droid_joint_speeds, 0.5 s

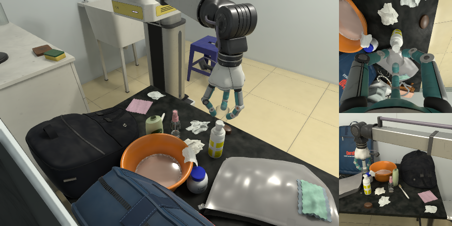R joints -64 254 254 -1 -87 -76, 471 865 945, 5 4 -100, -77 63 -1, 34, tips 0 -25 146, 22 12 146, -21 13 146. Torso joints 711. Camera 920 1086 1343, -55 -53 -64, -67 74 -3

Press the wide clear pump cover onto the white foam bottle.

[0.00, 0.000, 0.000, 0.00, 0.00, 0.00, 0.87, 0.000, 0.000, 0.000, 0.000, 0.000, 0.000, 0.000, 0.000, 0.000, -0.009]
